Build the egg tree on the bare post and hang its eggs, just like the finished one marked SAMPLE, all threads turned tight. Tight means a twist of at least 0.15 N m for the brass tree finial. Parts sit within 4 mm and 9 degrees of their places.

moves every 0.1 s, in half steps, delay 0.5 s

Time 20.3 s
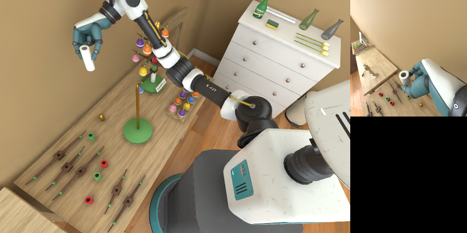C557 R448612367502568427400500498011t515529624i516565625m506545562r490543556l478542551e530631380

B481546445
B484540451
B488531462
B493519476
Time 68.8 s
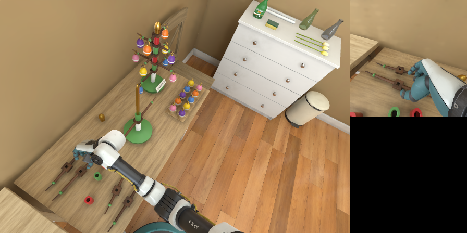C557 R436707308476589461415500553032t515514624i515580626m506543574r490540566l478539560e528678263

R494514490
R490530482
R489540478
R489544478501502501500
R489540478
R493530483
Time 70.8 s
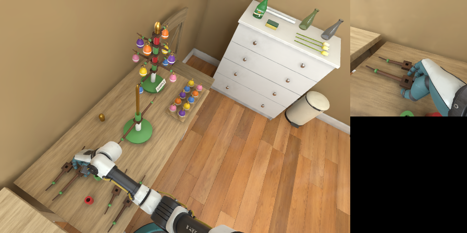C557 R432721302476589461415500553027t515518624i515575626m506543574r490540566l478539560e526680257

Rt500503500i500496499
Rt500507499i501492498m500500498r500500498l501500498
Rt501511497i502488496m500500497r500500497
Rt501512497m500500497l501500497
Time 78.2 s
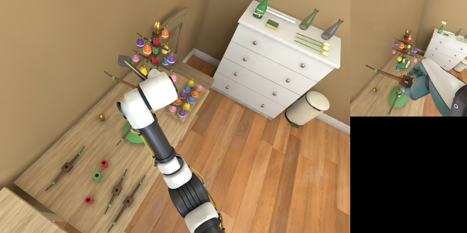C557 R495623350458589519542501591018t516523624i515567625m507545563r490543556l478542550e535637267

hold
Rt500512498
hold
hold
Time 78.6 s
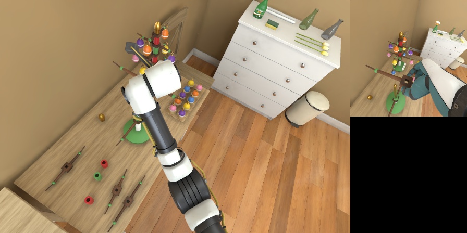C557 R499621356460589521547500588018t516523624i515567625m507545563r490543556l478542550e534631268

hold
hold
R492496499
R477498501500502500500
R461500505500502497500
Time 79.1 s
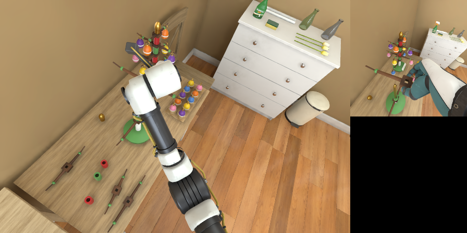C557 R499621356460589521547500588018t515523624i515567625m507545563r490543556l478542550e534631268

R454504506
R466508504
R483516499
R497520497500500500500
R502520496
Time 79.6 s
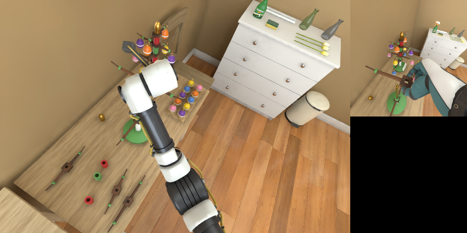C557 R496621357460589521548500588018t515523624i515567625m507545563r490543556l478542550e532630268

R503522497
R500528497
R500538497
R502550496
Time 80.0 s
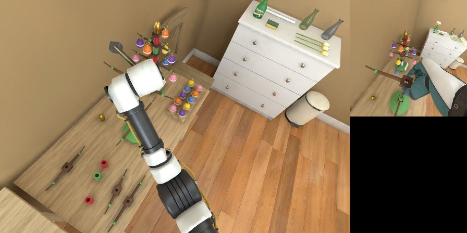C557 R490625358462590521548500588018t515523624i515567625m507545563r490543556l478542550e526627266

R502572496
R500590497
R500602497
R502604496
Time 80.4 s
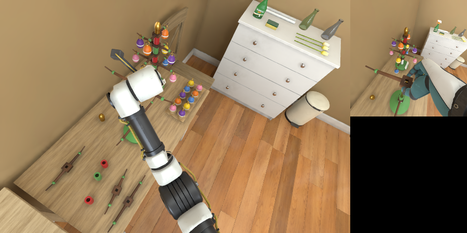C557 R490630358462590521548500588018t515523624i515567625m507545563r490543556l478542550e527631265

R502604496
R501600499
R501584499
R502564496
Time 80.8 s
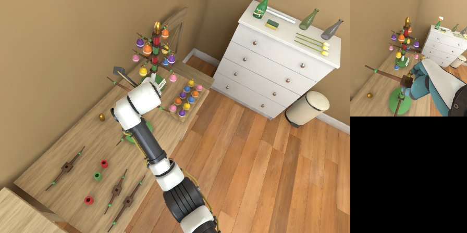C557 R490647358462590521548500588018t515523624i515567625m507545563r490543556l478542550e532640264

R502540496500498500500
R500522497
R501506499
hold
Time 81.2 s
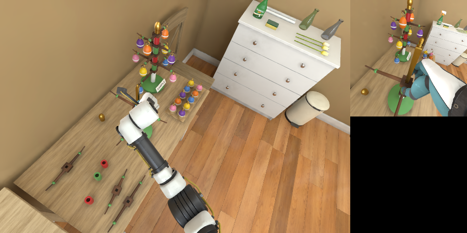C557 R490668358462590521548500588018t515523624i515567625m507545563r490543556l478542550e537650261

R502496496
hold
Rt502513497
hold
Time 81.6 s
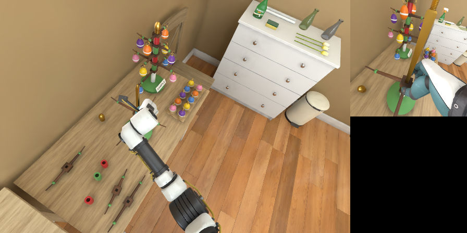C557 R490677358461590521547500588018t515523624i515567625m507545563r490543556l478542550e538654259

hold
hold
hold
hold
Rt501507499i501494499
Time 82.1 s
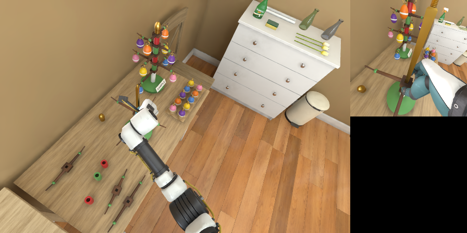C557 R490677358461590521547500588018t515523624i515567625m507545563r490543556l478542550e538654259

Rt500500501i500499500
Rt500498500i500502500
Rt500496500i500504500
Rt500492499i500511500m500499503r500499502l500499501
Rm500500506r500500504l501498505
Rt500497500i500506500m500500506r500498506l501499504
Rt500501500m500500506r500499503l501498504
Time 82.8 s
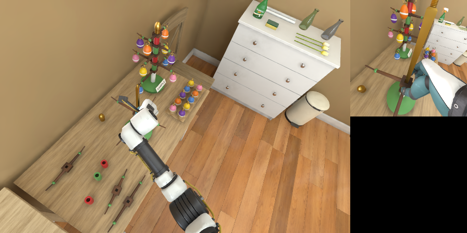C557 R490677358462590521547500588020t515521625i515567626m507545563r490543556l478542550e538654259

R504490496m499499505r500497504l500499504
R512482492m499499504r500498503l500499504
R521472487r500499503l500501503
R527464482r500500502l501500502
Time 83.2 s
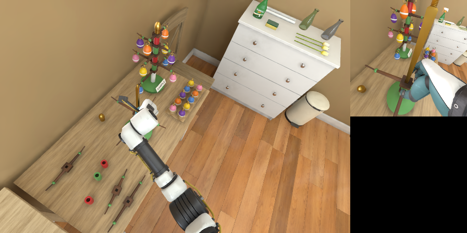C557 R490677358461590521547500588032t515514624i515578626m507544568r490542560l478540554e538654259

R524462473501498499500
R515468460503498500500m500500501r500501501
R498484446504496502500
R480502432504494502500
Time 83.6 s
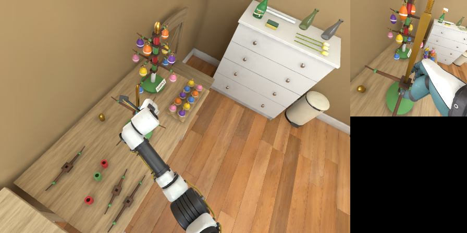C557 R491675357461590521547500588030t515516624i515578626m506543573r490539564l478539558e539654259

R466522420504490502500
R464536411505486503500
R467552409502482506500
R474566413501480507500
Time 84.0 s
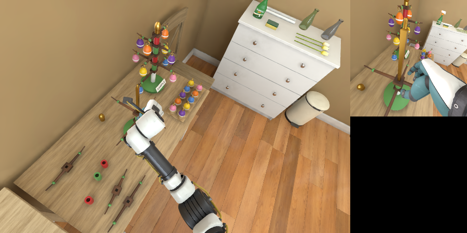C557 R495669351461590522547499588030t515516624i515578626m506543574r490540566l479539560e546657259

R478578421499478508500
R480586429498474510500
R470584439498470510500
R452578443498468510500
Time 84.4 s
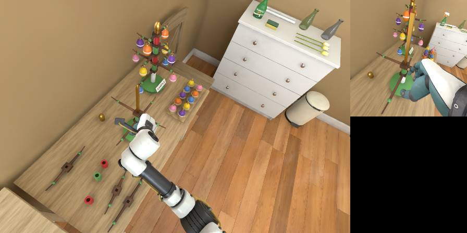C557 R488675336458588522540496592030t515516624i515578626m506543574r490540566l479539560e550667252

R438562454499470508500
R434544465498472507500
R442522480500478506500
R457510488501486504500
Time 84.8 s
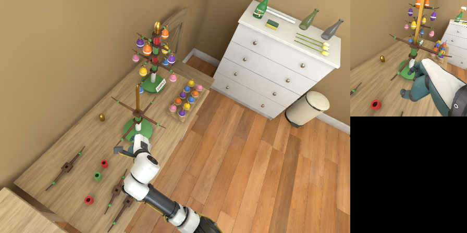C557 R483691320450586514524498597030t515516624i515578626m506543574r490540566l479539560e558677240

R475502493501492504500
R490498495
hold
hold
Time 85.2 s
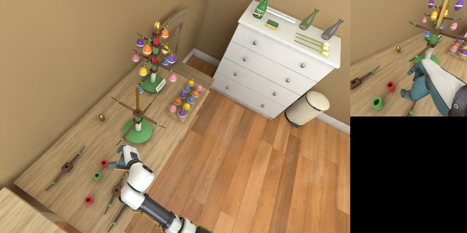C557 R469704312444583501503500600030t515516624i515578626m506543574r490540566l479539560e554681232

hold
hold
R503496500
hold
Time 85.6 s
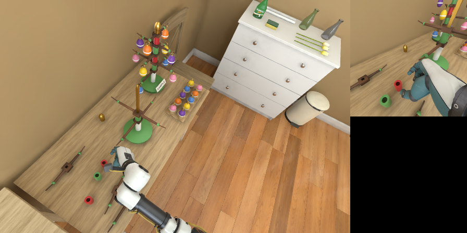C557 R465704311442582500499500600030t515516624i515578626m506543574r490540566l479539560e552681232

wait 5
R496504496
R489512494
R479524492500500497500
R472534493
R471540494
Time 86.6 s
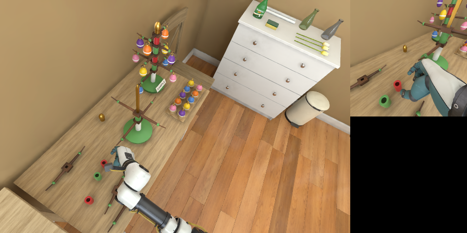C557 R465704311442582500499500600030t515516624i515578626m506543574r490540566l479539560e552681232

R473536497
R480528496
R486516496
R495506497
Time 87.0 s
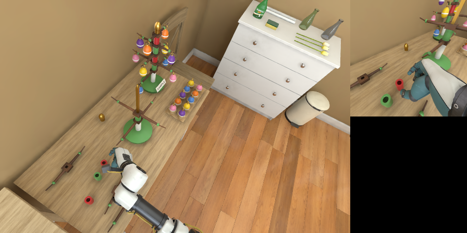C557 R463708311443582499499500600030t515516624i515578626m506543574r490540566l479539560e549681231

R499500499
hold
hold
hold
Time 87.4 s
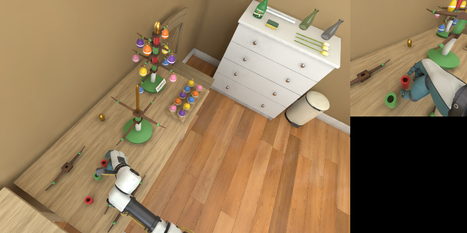C557 R457716310443582499499500600030t515516624i515578626m506543574r490540566l479539560e543680229

Rt500505500i500494500
hold
Ri500494500
Rt500504500i500494500
Rt500504500i500494500
Ri499494500
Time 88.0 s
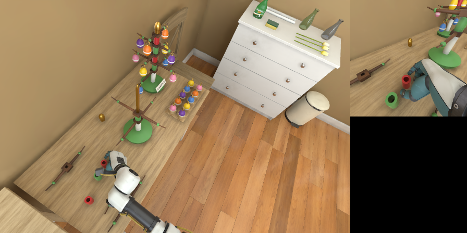C557 R457717310443582500499500600030t515516624i515578626m506543574r490540566l479539560e542680229

Rt500504500i500494500
Rt499504500i500493500
Rt499504500i500493500
Rt500502500i500496499
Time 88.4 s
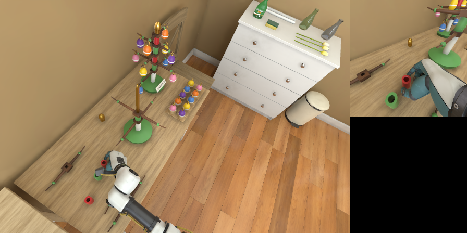C557 R457717310443582500499500600021t516521624i516571626m506543574r490540566l479539560e542680229

R500496497t501507498i501493497m500501498r500500499l500500499
Rt502512497i502489496m500500497r500500497l501500497
R500490497
R500476497t501513497i501488497m500500497r500500497
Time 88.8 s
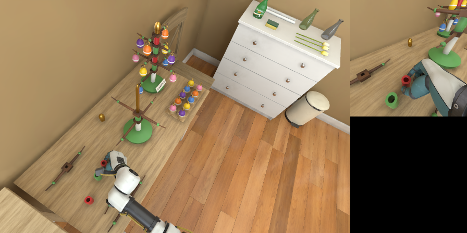C557 R457717310443582500499500600014t515525625i515564626m506543574r490540566l479539560e542680229

R503464492500502500500m500500497r500500497l501500497
R511454482503508497500t501512497m500500497
R524442476504514496500i502488496m500500497r500500497
R540424475506518495500m500500497r500501497l500500498
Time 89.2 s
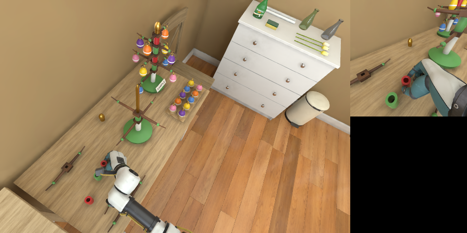C557 R457717310443582500499500600013t515525624i515562625m506544573r490540565l479539559e542680229

R550408487506516495500
R556402506503512495500m500500497r500501498l500501498
R555400526
R554402540m500500497r500501498
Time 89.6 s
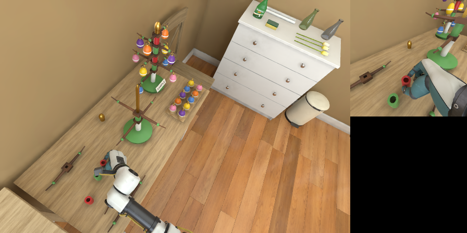C557 R458711309444583501501499600012t515526624i515562626m506544569r490540561l479539555e543681228

R552404547499498499500
R551406551497496500500m500501498l500501499
R551406554497492500500r499501499
R550408557496492501500
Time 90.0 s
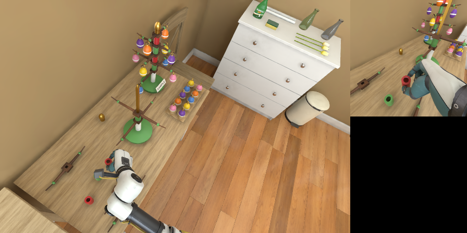C557 R468692308447584510513496599012t515526624i515562626m506544566r490541558l479540553e549681230

R549408561496492501500
R544408562496490501500
R542408562497490500500
R540406563497492500500
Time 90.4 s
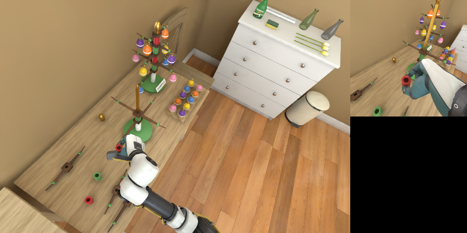C557 R478676316448585509511497599012t515526624i515562626m506544563r490542557l479540552e556675243

R539406565499494501500
R534408566497494503500
R529406565500494503500
R522406566500496503500t503512498i502489497r500501500l500501500
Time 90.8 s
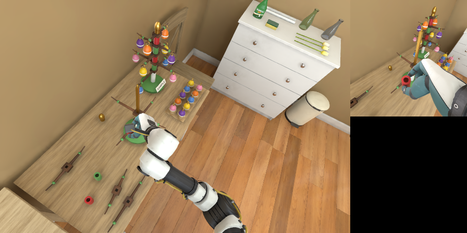C557 R488659328447585503505500600013t515526624i515562626m506545563r490542556l478541551e569660260

R513410566503498503500
R502418560503500503500
R496434547
R494454529504502502500
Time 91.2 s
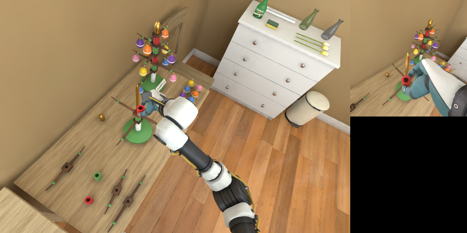C557 R496640342446584498500502600013t515526624i515562626m506545563r490542556l478541551e571644270

R495474515
R498486504
hold
hold
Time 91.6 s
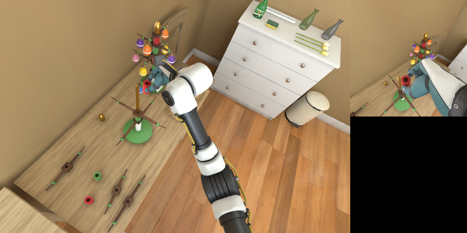C557 R499623356444583497497502600012t516526625i516563626m506545563r490543556l478542551e555632274

hold
hold
hold
Rt500512497i501488496
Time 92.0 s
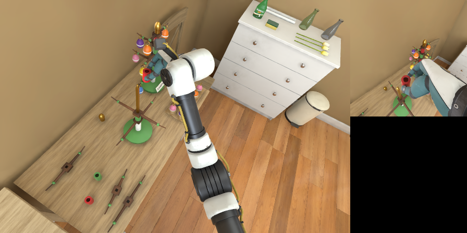C557 R498617361444583499498500600012t517526625i516563626m506545563r490543556l478542551e548625275

hold
hold
hold
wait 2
R491498490
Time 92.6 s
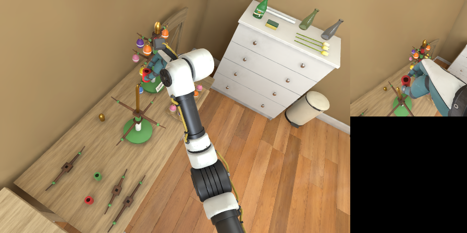C557 R498617361444583499498500600012t516526625i515563626m506545563r490543556l478542551e548625274

R478500487497500500500
R464502484
R461506484496498498500
R472516487
R491522492
R502528496
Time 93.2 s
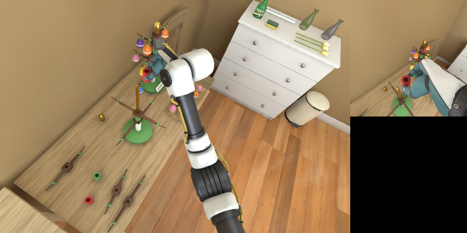C557 R497617360444583499498500600012t516526625i515563626m506545563r490543556l478542551e547626274

R503528497
R502532496
R500536494
R502554496
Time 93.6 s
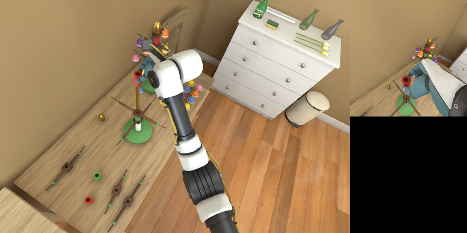C557 R490620358444583496497503600012t516526625i515563626m506545563r490543556l478542551e542627273

R502576496
R502594496
R502602496
R502604496
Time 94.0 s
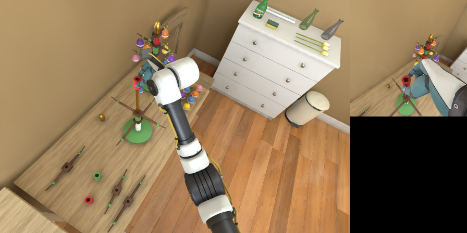C557 R490626358444583496498503600012t516526625i515563626m506545563r490543556l478542551e545630272

R502600496
R502584496
R502566496
R502544496
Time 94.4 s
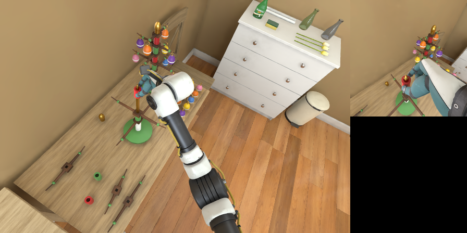C557 R490644358444583497497502600012t515526624i515563626m506545563r490543556l478542551e553642270

R502524496
hold
R502498496
hold
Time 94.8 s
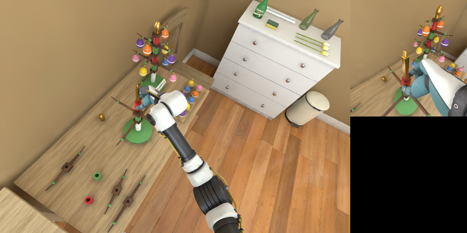C557 R490661358444583496497503600012t515527624i515563626m506545563r490543556l478542551e556648268

hold
Rt501506499i501494499
Rt500499500i500499500
Rt500498500i500502500
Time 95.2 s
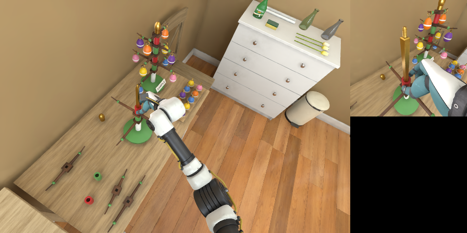C557 R490668358444583497497502600012t515527624i515563626m506545563r490543556l478542551e557650266

Rt500496500i500504500
R500496497t500490500i500512499m500500502r500499502l500499501
Rt500488500i500515499m500497504r500500504l500500503
Rt500492500i500511500m500499509r500499504l500499504
Ri500505500m500499507
Rm500501506r500497504l501497504
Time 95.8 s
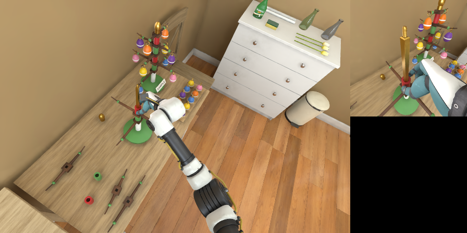C557 R490668358444583497497502600015t515525625i515565626m506545563r490543556l478542551e557650266

Rm500501504r500498504l501498503
R506490498r500499505l501499503
R516480497r500500502
R530466495r500500502l500500502
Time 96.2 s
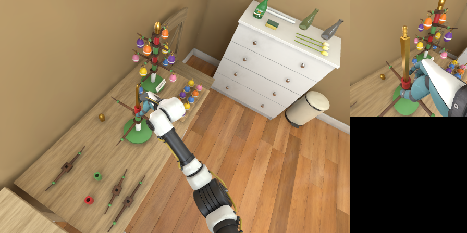C557 R490669358444583496497503600032t515514625i515580626m506543569r490542560l478541555e557650266

R543452488500498500500
R544450471499494499500
R534464448499488496500
R517490423499480496500
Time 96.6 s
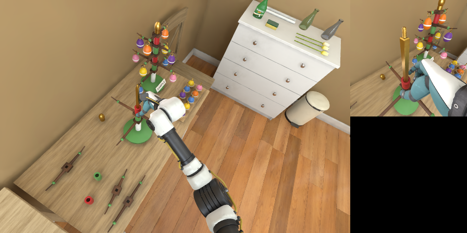C557 R491667358444583497497502600033t515514625i515580625m506544574r490540565l479539559e558650267

R503514404500472497500
R492536395500466497500
R483554397500462500500
R476568404501460504500
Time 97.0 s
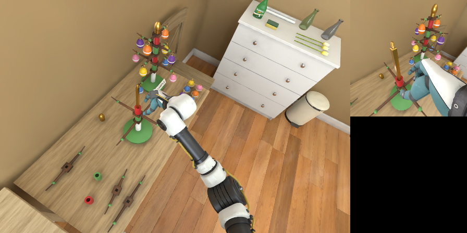C557 R499659353446584494494503600033t515514625i515580625m506544574r490540566l478539560e573647268

R474576411501462507500
R477578414501462507500
R481578412498462507500
R487576413497460508500
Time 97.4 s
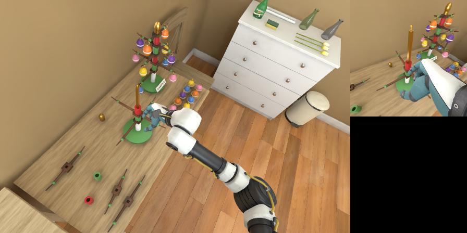C557 R498666333450585484472502596033t515514625i515580625m506544574r490540566l478539560e592641267

R493574410494460508500
R497572409494460508500
R500572409493460507500
R502570412493462507500
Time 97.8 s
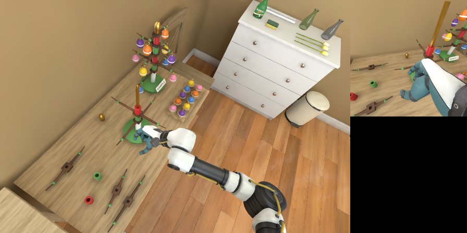C557 R493680317452583472451500587033t515514625i515580625m506544574r490540566l478539560e596644264

R504564417493464507500
R504550432493470504500
R501532453494478502500
R502516475497488503500
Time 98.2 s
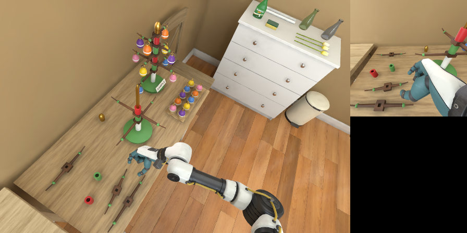C557 R492696299457579457429500570033t515514625i515580625m506544574r490540566l478539560e598651259

R502506487
hold
hold
R499496499
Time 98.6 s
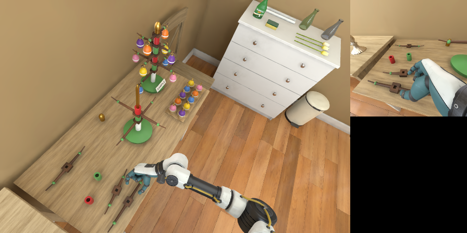C557 R493708283466575444415500552033t515514625i515580625m506544574r490540566l478539560e596659253

hold
hold
hold
hold
hold
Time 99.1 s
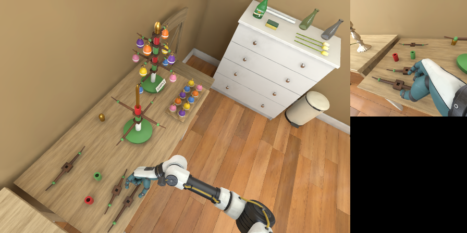C557 R493710281467574442413500549033t515514625i515580625m506544574r490540566l478539560e595661252

hold
R499498499
hold
R500498500
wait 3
R496504493
R492512485500498497500
R487524477
R485532471
